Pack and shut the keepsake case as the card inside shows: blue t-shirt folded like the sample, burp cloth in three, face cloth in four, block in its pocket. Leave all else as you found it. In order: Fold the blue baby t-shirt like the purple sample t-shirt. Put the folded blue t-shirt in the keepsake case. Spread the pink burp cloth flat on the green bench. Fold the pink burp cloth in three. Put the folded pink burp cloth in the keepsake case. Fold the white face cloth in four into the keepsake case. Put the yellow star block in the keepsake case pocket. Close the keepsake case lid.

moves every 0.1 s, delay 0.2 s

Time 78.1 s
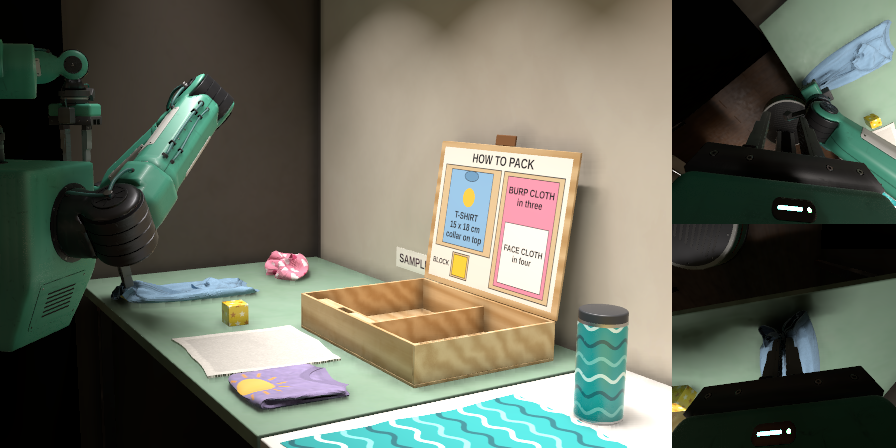C509 R375615737519598510451500587006e429508688 L346542745501600500596499473040e259497714

R516478506493500511500
R517480507493500512500
R517482508494500511500
R518485508494500510500e522512494
R518487507495500509500
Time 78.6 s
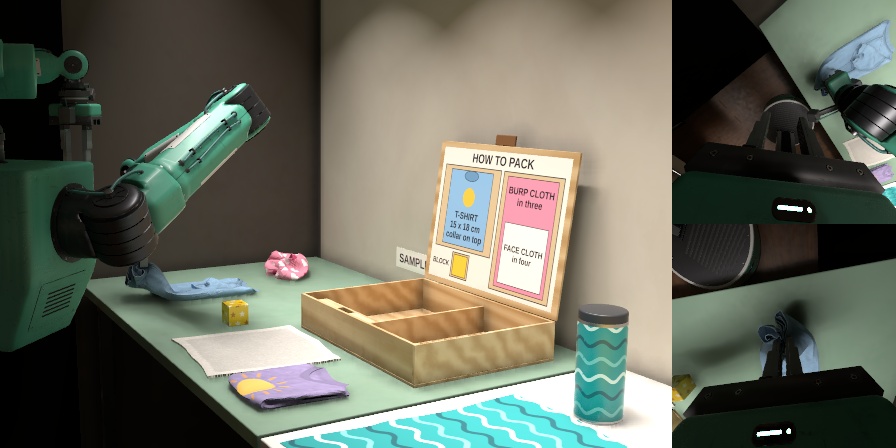C509 R384603741496600498451500587006e447513683 L346542745501600500596499473040e259498714

R518489507495500508500
R518490508495500508500
R519491509495500508500
R519492509496500508500
R519494508496500509500
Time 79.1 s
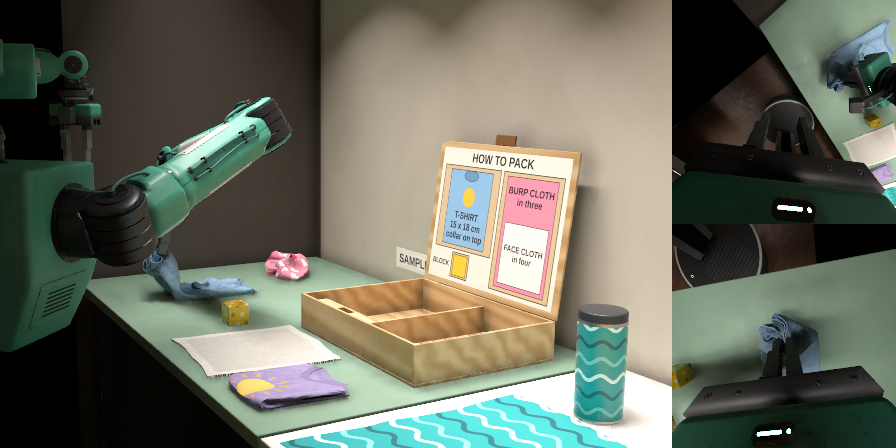C509 R394596745479597488451500587006e458519680 L346542745500600500596500473040e259497714

R519496508495500508500
R512497505497500505500
hold
hold
hold
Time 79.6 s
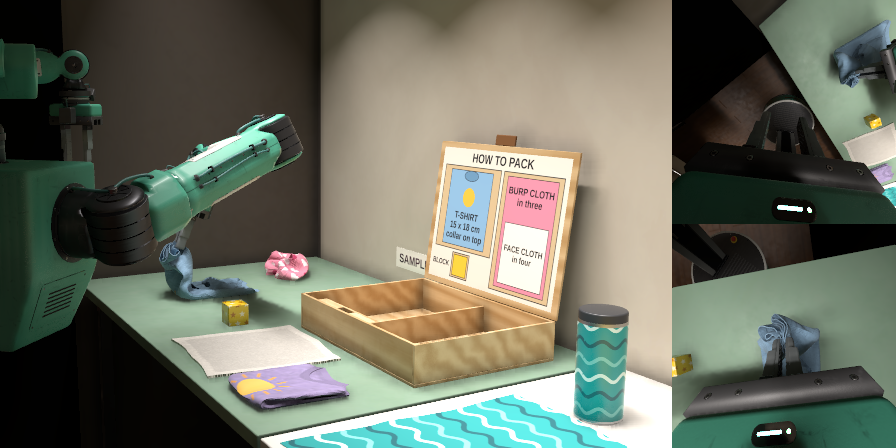C509 R402594750467593481451500587006e464527679 L347542745500600500596500473040e259497714

hold
hold
R509501503498500504500
R517503507495500508500
R520505509494500511500
R519505509494500511500
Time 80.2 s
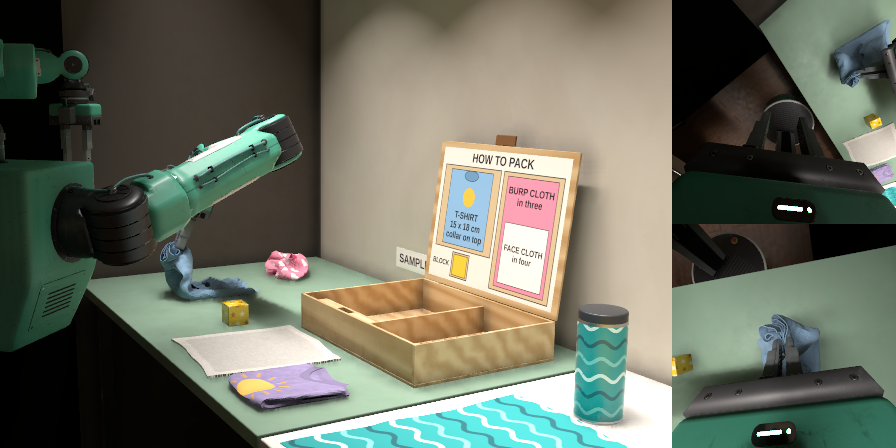C509 R404594750465592480451500587006e465528679 L346542745500600500596500473040e259497714

R518506507494500510500
R516506507494500510500
R515507507495500509500
R514508506496500507500e492517509
R514509506497500505500e491515508
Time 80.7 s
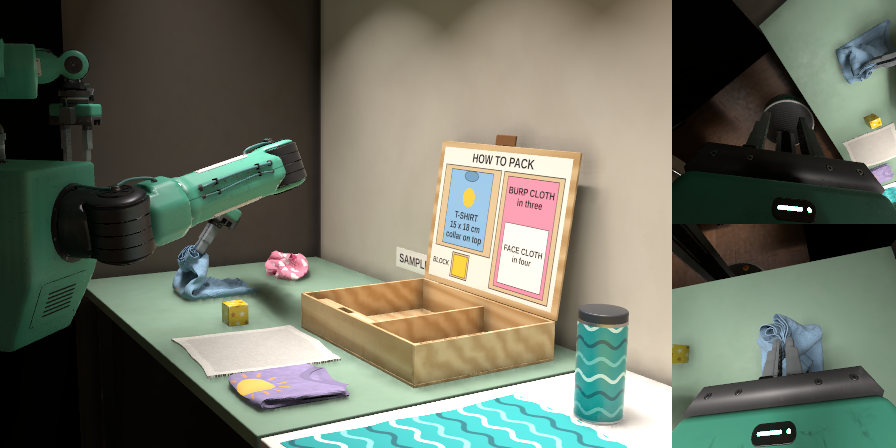C509 R414597755449581471451500587006e466541682 L347542745500600500596500473040e259497714

R513510506497500505500e489519510
R512511505497500506500e488522512
R512513505497500506500e486521511
R512513505497500506500
R509513504497500505500
